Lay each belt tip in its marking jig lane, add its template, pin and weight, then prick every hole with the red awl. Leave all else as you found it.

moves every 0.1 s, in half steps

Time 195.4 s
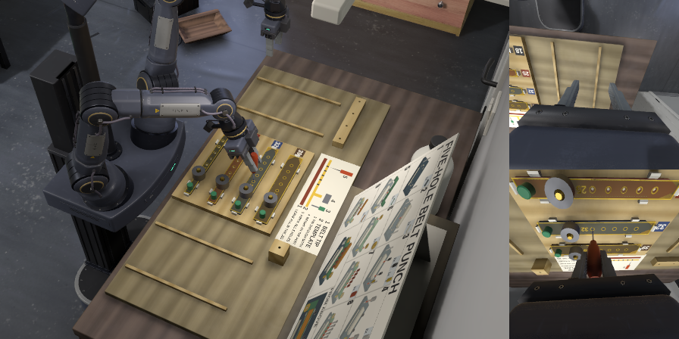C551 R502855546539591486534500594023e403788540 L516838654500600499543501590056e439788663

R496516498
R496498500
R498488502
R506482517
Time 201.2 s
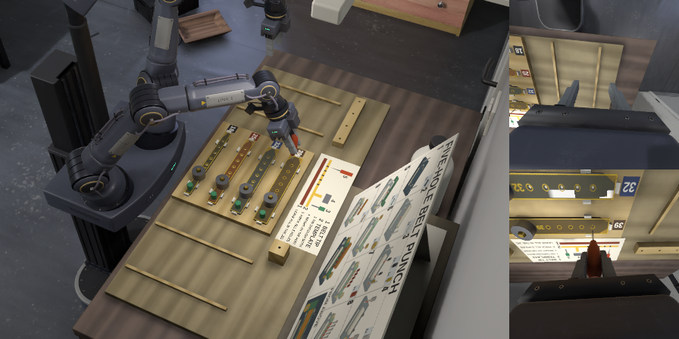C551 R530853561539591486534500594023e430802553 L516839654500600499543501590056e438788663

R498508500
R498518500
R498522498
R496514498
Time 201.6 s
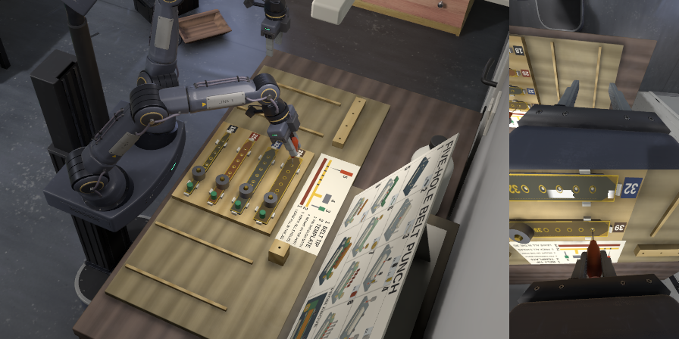C551 R531856561540591486534500594023e431802553 L516838654500600499543501590056e439788663

R496500498
R496488496
R490482483
R481484470
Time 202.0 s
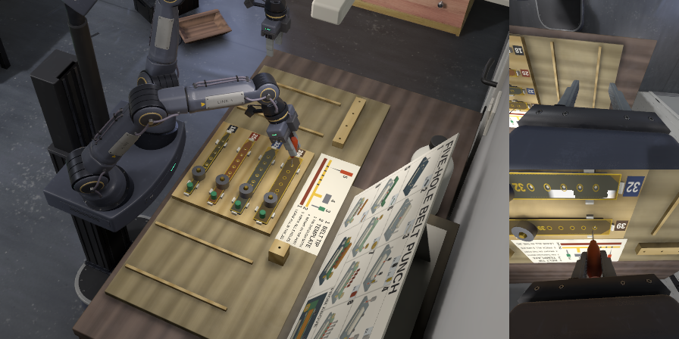C551 R530855560539591486534500594023e430801552 L516839654499600499543501590056e439788663

R481494470
R486502478
R493508489
R496510498
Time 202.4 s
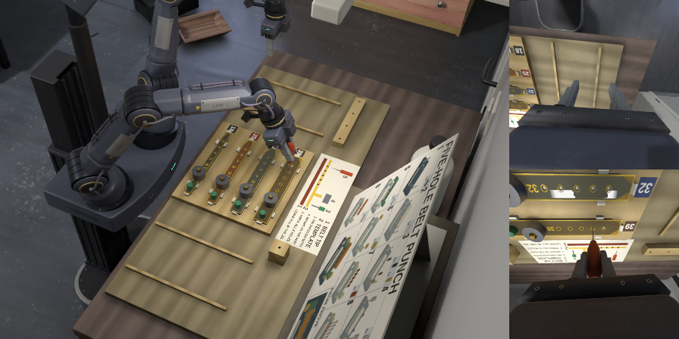C551 R528855555539591486534500594023e427799549 L516839654500600499543501590056e439788663

R498514500
R496514500
R496500498
R494488495
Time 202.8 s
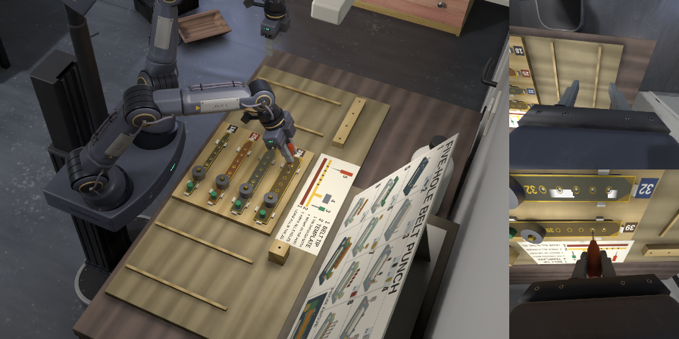C551 R528856555540591486534500594023e427799549 L516839654500600499543501590056e439787663

R490482483
R481484470
R481494470
R488502479
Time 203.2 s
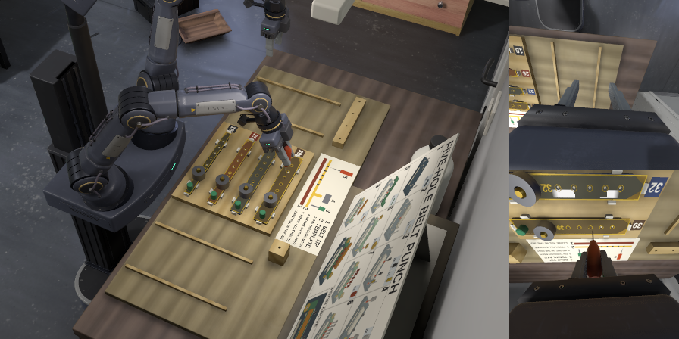C551 R525854550540591486534500594023e424798546 L516838654500600499543501590056e439788663

R493508491
R496510498
R498514500
R496514500
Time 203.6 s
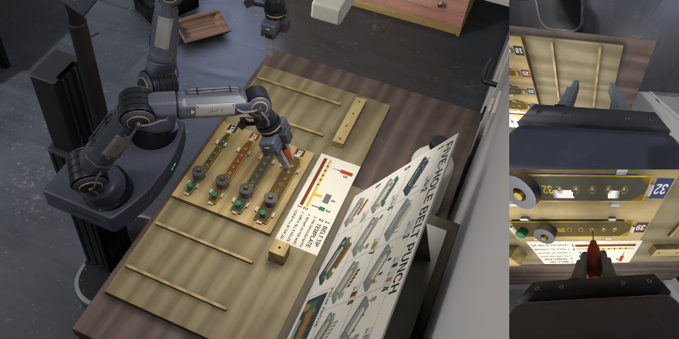C551 R525856549540591486534500594023e424798546 L516838654500600499543501590056e439788663

R496500498
R496488496
R490482483
R481484470
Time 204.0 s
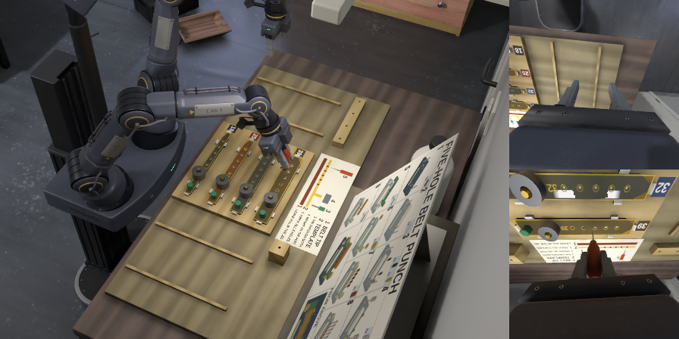C551 R524855548539591486534500594023e423797545 L516839654500600499543501590056e439788663

R481494470
R488502479
R493508489
R496512498
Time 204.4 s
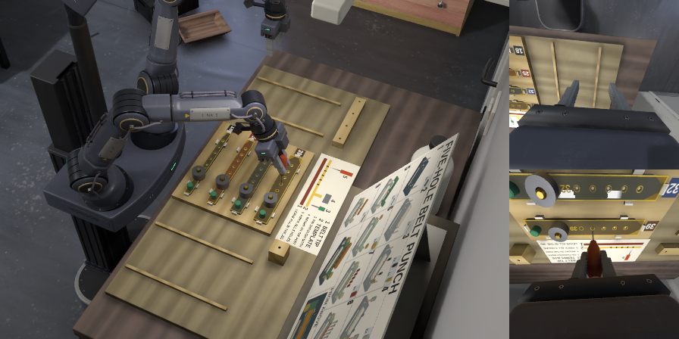C551 R522855543539591486534500594023e421796543 L516838654500600499543501590056e439788663

R496514500
R496514500
R496500500
R496488496
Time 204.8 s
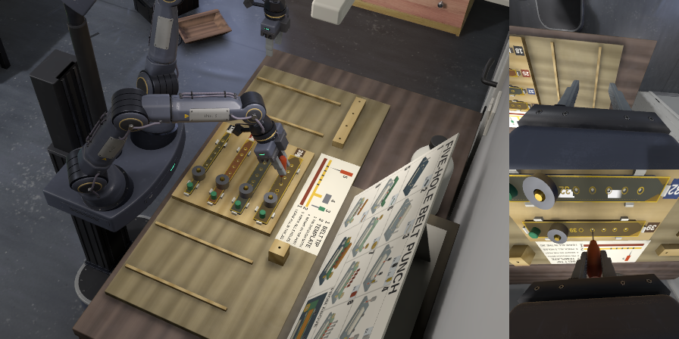C551 R522856543540591486534500594023e421796543 L516839654500600499543501590056e439787663

R490482483
R481486470
R481494470
R488502479
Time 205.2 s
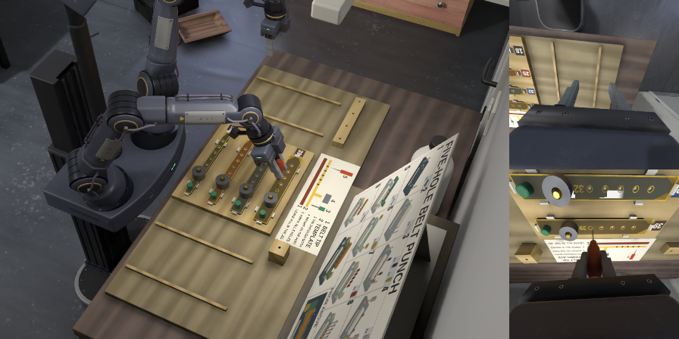C551 R520854538539591486534500594023e418795540 L516838654500600499543501590056e439788663

R495508491
R496512498
R496514500
R496512500
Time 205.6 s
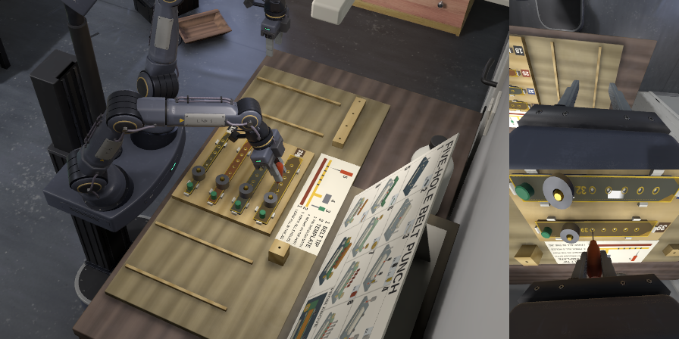C551 R519856537540591486534500594023e418795540 L516838654500600499543501590056e439788663

R496500498
R498488498
R498480500
R496478502
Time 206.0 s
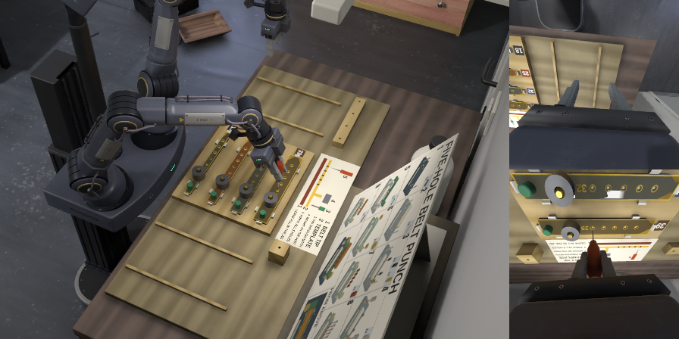C551 R519854537539591486534500594023e418795540 L516839654500600499543501590056e439788663

R496484500
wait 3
R496498500
hold
hold
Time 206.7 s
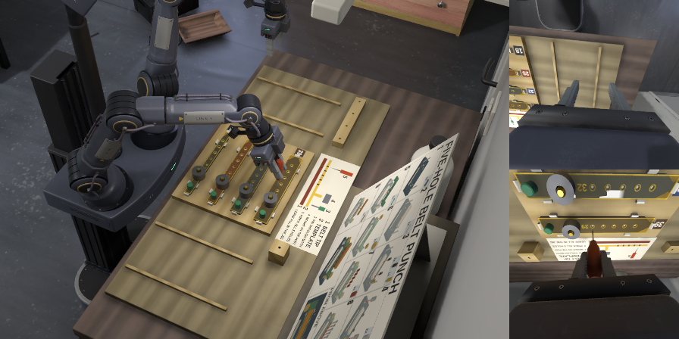C551 R519853537539591486534500594023e418795540 L516838654500600499543501590056e439788663

hold
R496488496
R497476490
R497470472
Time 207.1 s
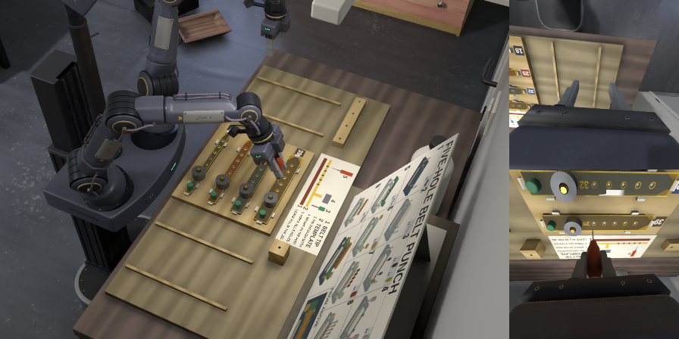C551 R519850536539591486534500594023e417795539 L516838654500600499543501590056e439788663

R497470451
R495474427
R495482411500500498500
R495490395
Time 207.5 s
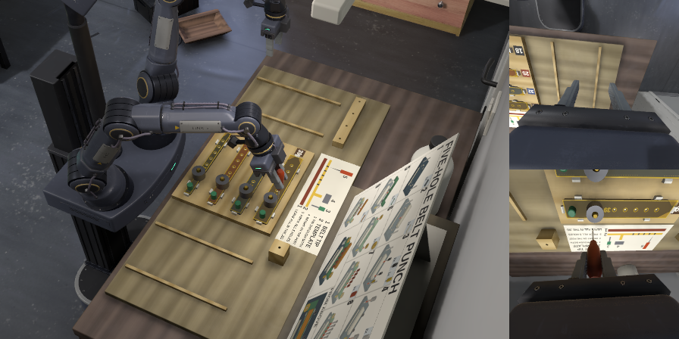C551 R519845519540591486534499594023e417796534 L516838654500600499543501590056e439788663

R496496387
R496498385
R496500387
R496500401
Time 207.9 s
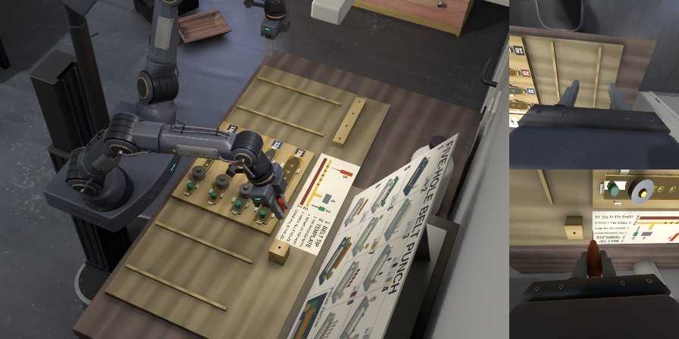C551 R519845495540591486534499594023e419800525 L516838654500600499543501590056e438788663

R496502419
R495508447
R497512472
hold
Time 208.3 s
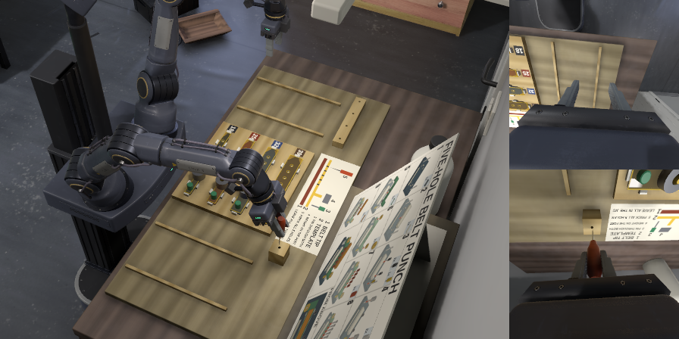C551 R519847484540591486534499594023e422804520 L516838654500600499543501590056e438788663

hold
R498498502
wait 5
R498502498
R500506496
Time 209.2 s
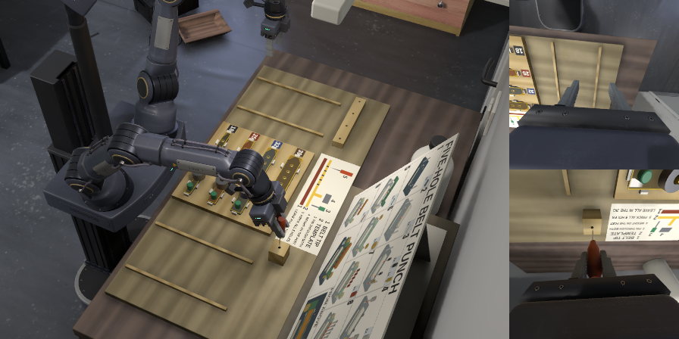C551 R519848484540591486534499594023e422804520 L516838654500600499543501590056e438788663

R500518498
R498530500
R496540500
R496546500
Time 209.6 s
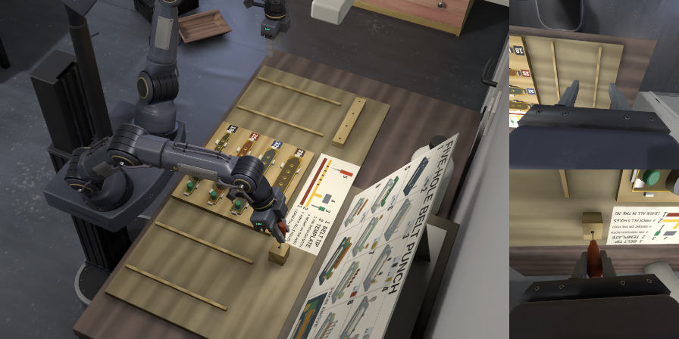C551 R519854484540591486534499594023e422804519 L516838654500600499543501590056e438788663

R498538500
R498526500500500500515
R498514502
hold
